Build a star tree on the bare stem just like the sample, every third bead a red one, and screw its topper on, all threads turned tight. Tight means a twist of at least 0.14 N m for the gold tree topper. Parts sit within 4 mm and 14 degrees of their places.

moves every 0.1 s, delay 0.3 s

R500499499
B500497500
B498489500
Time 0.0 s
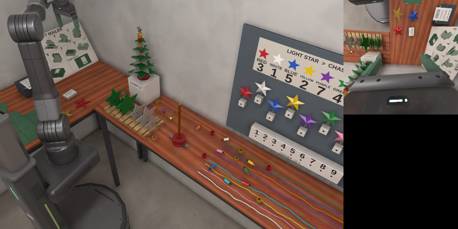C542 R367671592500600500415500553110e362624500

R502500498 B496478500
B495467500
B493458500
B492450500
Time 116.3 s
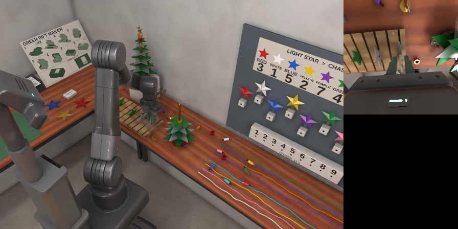C542 R469765522499600499576500435020e441635470

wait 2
R500490499
R501480499500499499500
R504469495497497494500
R507461491492495488500
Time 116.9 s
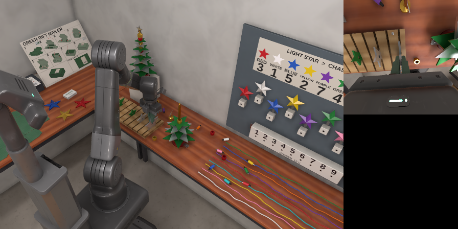C542 R469765522499600499576500435004e441635470

R511451486488494481500
R515444482485493476500
R520438479483493471500
R523435478482494467500
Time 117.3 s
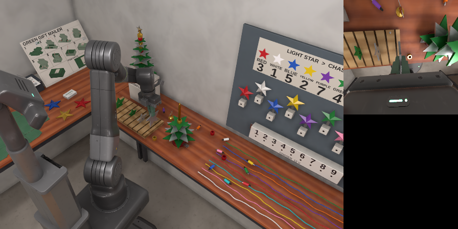C542 R472751519511599492578486439004e438631462

R524438479481494463500
R525444481480495461500
R529456484479495461500
R532469485479496462500
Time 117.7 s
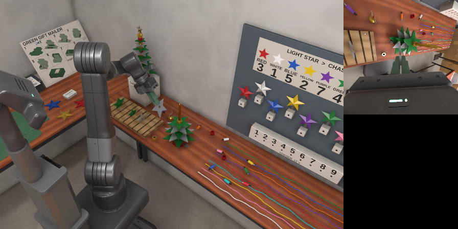C542 R480724511553580473567441455004e432627453

R532487486481496466500
R530501487483497472500
R524511490487498480500
R515514494491498488500
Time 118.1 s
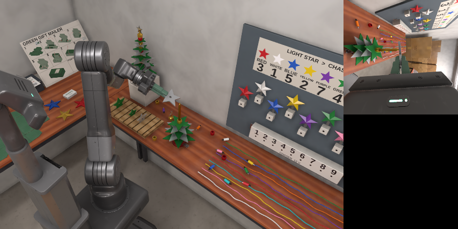C542 R492708504587531461526405482004e431629458

R507512496496499494500
R502509497499500498500
hold
hold
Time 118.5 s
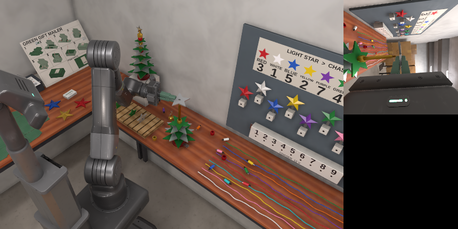C542 R501712501592501461501400500004e436636473

hold
R500504499
R500509499
R500511499
R500512498
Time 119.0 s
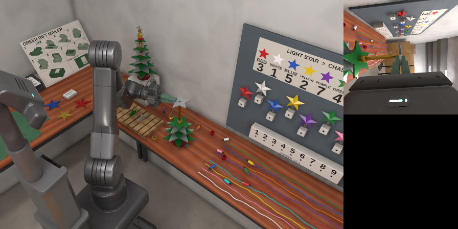C542 R501714501592500461500400500004e437638475

R500516498
R500523499
R500533499
R500540499
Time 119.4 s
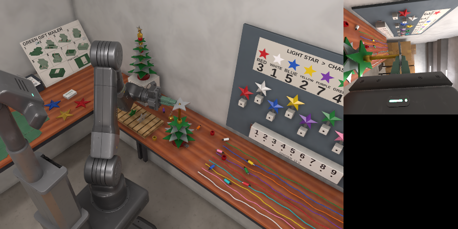C542 R501718500592500461500400500004e437640479

R500536499500500501500
R500528499
R500517498
R500510498
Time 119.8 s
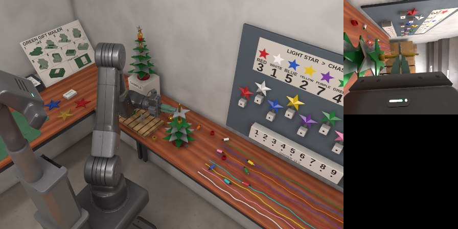C542 R501732501592500461499400500004e438649489

hold
hold
hold
R500500499500500500510
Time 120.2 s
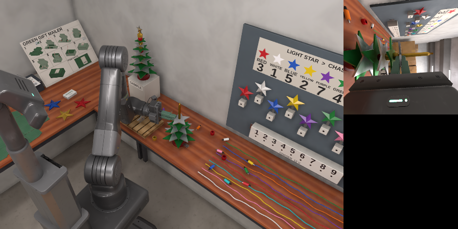C542 R501740501592500461500400500004e439655495

R500500499500500500509
hold
hold
hold
hold
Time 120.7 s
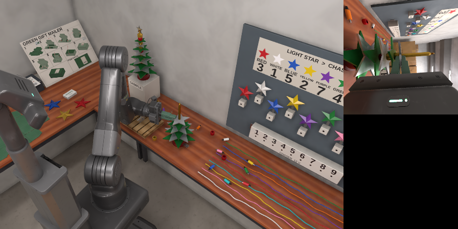C542 R501741501592500461500400500006e439655496

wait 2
R493499502
R484499506
R477498511504501500500
R477496516509503500500
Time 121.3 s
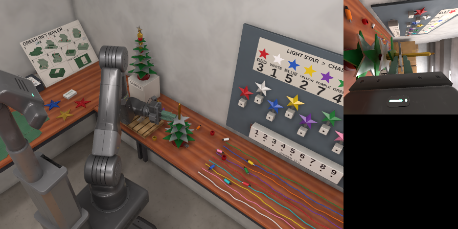C542 R501741501592501461501400500013e439655496

R489494522518505501500
R505492525528508501500
R526493524533511500500
R541496521534513499520
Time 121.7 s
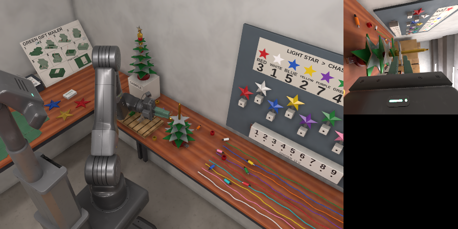C542 R492740507591504459501400491013e432655496

R552503512532516497500
R556510504530517496527
R557519497529518497500
R555524494529518497500
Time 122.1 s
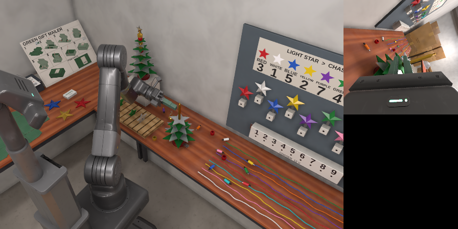C542 R504738517583525451494416446013e439652492

R552528491529519497500
R550531490530520497500
R545534489529520496500
R538535489528519496500
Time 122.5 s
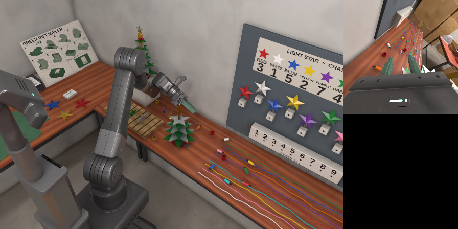C542 R528746516570544444471446421040e455655492

R528533490525516496500
R519529491520514496500
R511524494514510497500
R506519497508506498500
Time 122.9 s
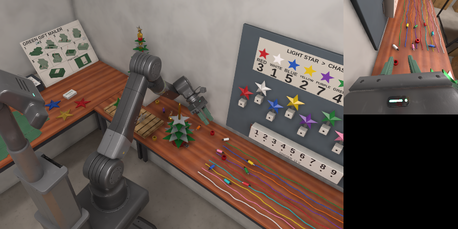C542 R546761512557564448445483418040e470661491

R502513498504502499500
R500508499
hold
hold
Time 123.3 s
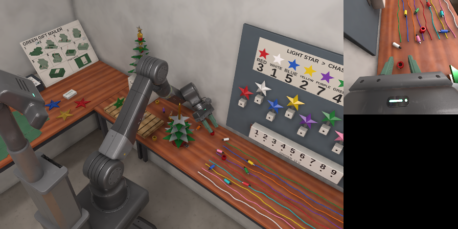C542 R551771510553570453434500425040e476664490

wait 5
R499504502
R498509504
R498512504
R499512501500500501500
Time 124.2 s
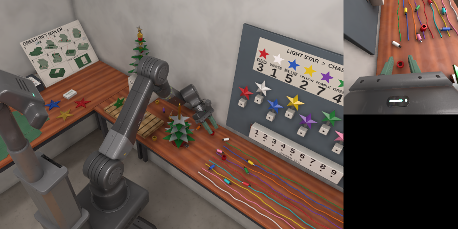C542 R551772510554571454435500424040e477665491

R500509499
R500505499
hold
R499500500
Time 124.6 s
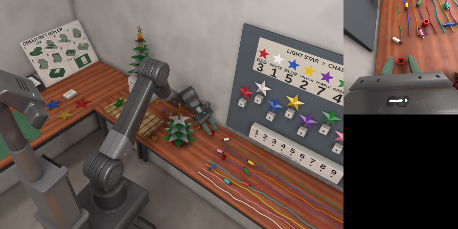C542 R551777512553571454434500424040e478668493

R499500499500500499460
hold
hold
hold
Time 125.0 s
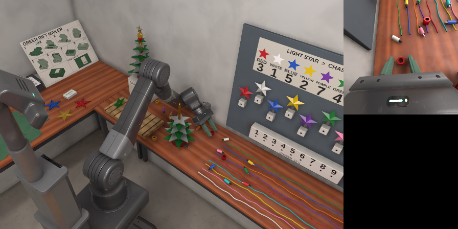C542 R551779512553571454434500424040e478669494

hold
hold
hold
hold
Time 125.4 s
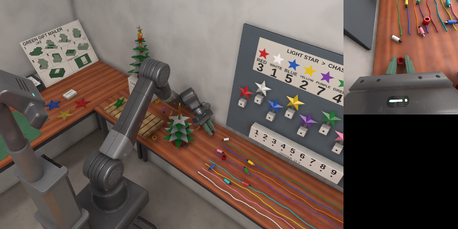C542 R551779511553571454434500424021e478670494

R499490500
R498479499
R492465498
R486455497500499501500
R479446496500498501500
R474443494499498501500
R472442493499498500500
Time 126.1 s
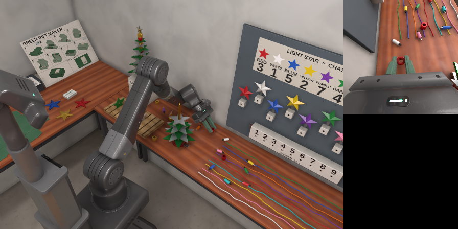C542 R549771511553571454435500424021e476664491

R470443493499498500500
R469443491499498500500
R467444490500497500500
R466446489500497499500
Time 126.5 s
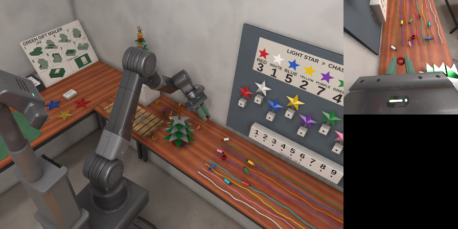C542 R539747509554571455437499422021e464648480

R464448487500496499500
R462455485500495499500
R461463484500495499500
R467482487500496500500
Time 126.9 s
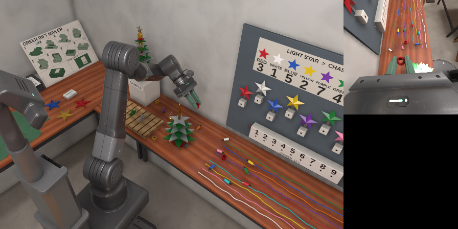C542 R525723505557571458441500419021e450634465

R476499490500497502500
R488508495
R496507498
R499504500
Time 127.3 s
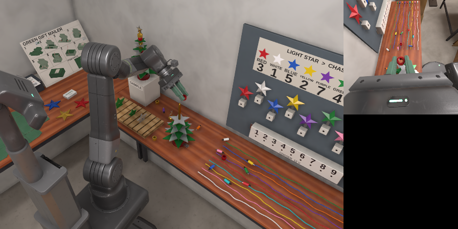C542 R510709500561570463447501415021e439626448

hold
hold
hold
R500503499500499500500
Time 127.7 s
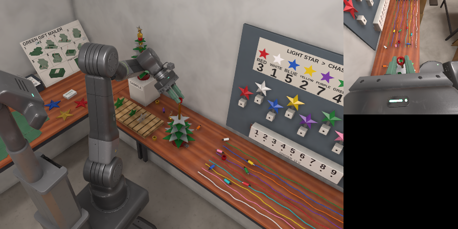C542 R506711498560571463448500415021e438626447

R500507498
R500509498
R500510499
R500510500
R500512500
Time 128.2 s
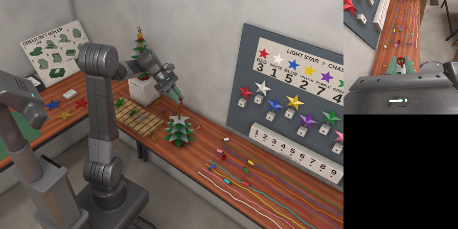C542 R506713498560571464449500414021e438626448

R499519499
R499526499
R500532499
R500535499501500500500
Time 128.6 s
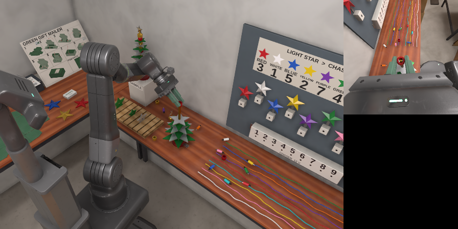C542 R507717498560571464449500414021e439627450

R500529499
R499520499
R499513499
R500507499
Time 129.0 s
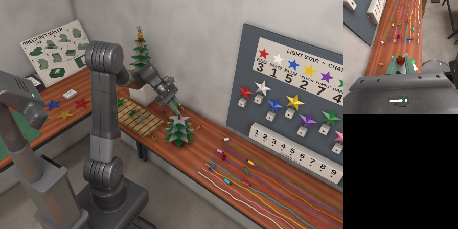C542 R507731498561571464449500414021e441630458

R500503499
hold
hold
hold
